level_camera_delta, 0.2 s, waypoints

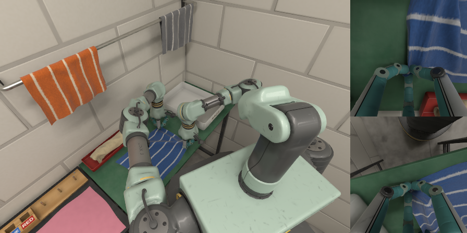R 45 790 568, 2 100 1, -100 2 -9, 4, tips 0 -2 146, 8 10 146, -15 7 143. L -107 788 688, 0 99 -11, 2 -11 -99, 0, tips 0 9 143, 7 -3 142, -7 -4 142. Base. Camera 1625, -2 72 70, 100 3 0

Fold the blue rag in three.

R500491499500500500531t500530476i465474465m529484477 L498491500500500500526t500476483i472515474m528516474 B500500500
